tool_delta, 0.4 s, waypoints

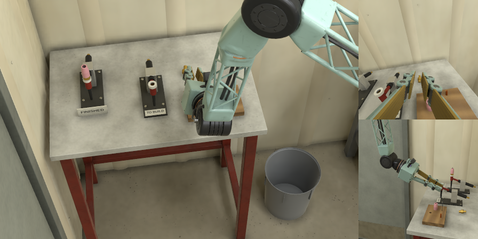R 4 1423 1279, -15 43 89, 96 29 2, 21. Camera 1593, -2 79 61, 100 3 0

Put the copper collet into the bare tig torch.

R511580534489464481500
